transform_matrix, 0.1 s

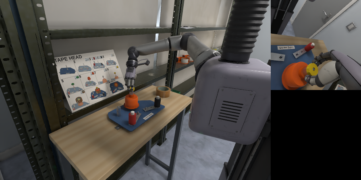R 434 -250 1044, 0 -1 -100, -17 98 -1, 36, tips 13 16 105, 20 64 106, 5 64 105, -8 34 56. Base. Camera 148 439 1370, 33 -85 -41, -93 -37 2
matrix: -0.985 -0.174 -0.002 0.434 -0.174 0.985 -0.013 -0.250 0.004 -0.012 -1.000 1.044; gripper: 0.036; thumb: 0.013 0.016 0.105; index: 0.020 0.064 0.106; middle: 0.005 0.064 0.105; ring: -0.008 0.034 0.056
base: 0.000 0.000 0.000

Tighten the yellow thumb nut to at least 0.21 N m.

matrix: -0.676 -0.737 0.004 0.435 -0.737 0.676 0.002 -0.246 -0.004 -0.001 -1.000 1.044; gripper: 0.035; ring: -0.008 0.034 0.055
